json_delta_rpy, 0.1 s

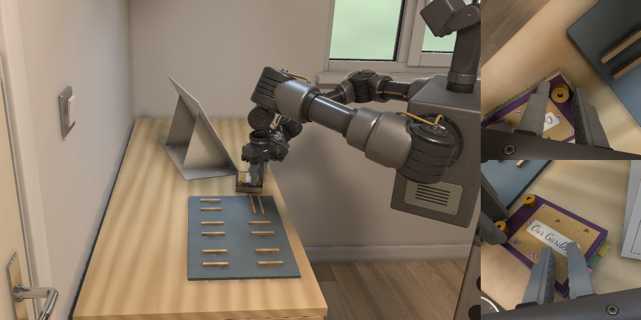R 622 -67 857, 21 77 -60, 97 -26 0, 14. L 569 8 861, 0 0 -100, 30 95 0, 25. Base. Camera -55 1259 1483, 45 -81 -37, -87 -50 4

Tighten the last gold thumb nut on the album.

{"left": {"position": {"x": -0.1, "y": -0.7, "z": -0.2}, "rotation": {"roll": 0.1, "pitch": 0.0, "yaw": -5.5}, "grip": 0.12}}
